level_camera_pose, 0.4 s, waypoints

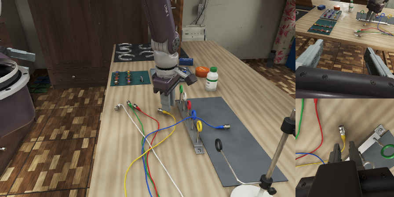R 65 378 595, 8 99 10, 53 -13 84, 21. L -410 248 661, 92 32 25, 22 11 -97, 94. Camera 423, -1 51 86, 100 1 0
R516595399508599510553487584021 L397562415592532525522511403094

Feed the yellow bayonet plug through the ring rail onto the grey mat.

R516602399508599510553487584021
